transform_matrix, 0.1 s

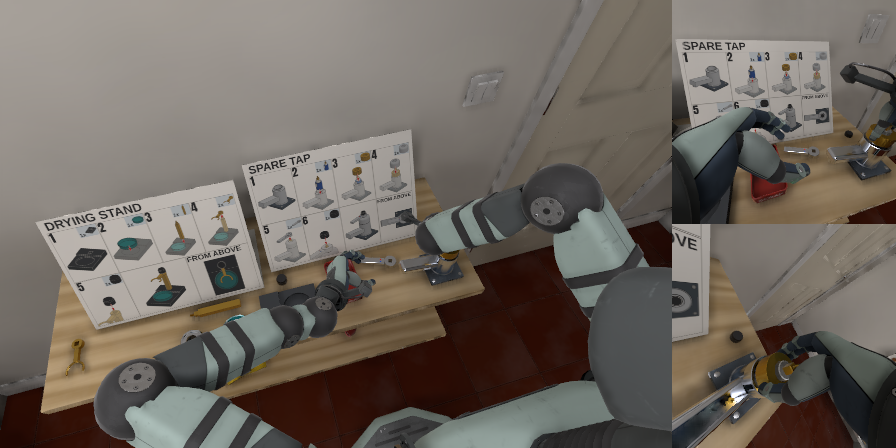R 494 -157 109, 1 1 -100, 34 -94 -1, 43, tips 16 13 104, 21 68 106, 6 70 105, -9 36 47. L 464 70 163, 9 -76 -65, -99 -12 1, 49, tips 13 -8 104, 20 -70 105, 5 -70 105, -8 -34 55. Base. Camera 109 218 909, 55 -13 -83, -28 -96 -3
right matrix: 0.941 0.338 0.012 0.494 0.337 -0.941 0.012 -0.157 0.015 -0.007 -1.000 0.109; gripper: 0.043; thumb: 0.016 0.013 0.104; index: 0.021 0.068 0.106; middle: 0.006 0.070 0.105; ring: -0.009 0.036 0.047
left matrix: 0.085 -0.992 0.091 0.464 -0.641 -0.124 -0.757 0.070 0.763 0.006 -0.646 0.163; gripper: 0.049; thumb: 0.013 -0.008 0.104; index: 0.020 -0.070 0.105; middle: 0.005 -0.070 0.105; ring: -0.008 -0.034 0.055
base: 0.000 0.000 0.000

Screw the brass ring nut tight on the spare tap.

right matrix: 0.997 -0.078 0.004 0.492 -0.078 -0.997 0.012 -0.160 0.003 -0.013 -1.000 0.108; gripper: 0.029; thumb: 0.014 0.035 0.099; index: 0.019 0.058 0.104; middle: 0.005 0.059 0.103; ring: -0.008 0.035 0.047
left matrix: 0.084 -0.992 0.091 0.464 -0.641 -0.124 -0.757 0.069 0.763 0.005 -0.647 0.163; thumb: 0.013 -0.009 0.104
